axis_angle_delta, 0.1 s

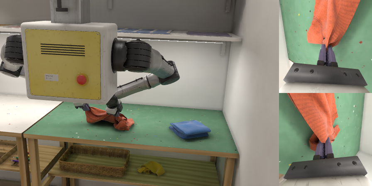R 490 -53 874, 62 -4 -79, 77 -20 61, 4. L 522 136 881, 48 -26 -84, -87 0 -50, 4. Base. Camera -984 -388 1456, 95 13 -29, 14 -99 3

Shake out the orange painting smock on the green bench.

right position: 0.2 -0.7 2.1; rotation: 0.38 0.09 0.92 6.4; gripper: 0.2
left position: -0.7 -0.7 1.8; rotation: -0.01 -1.00 0.01 1.4; gripper: 0.0
base: 0.0 0.0 0.0
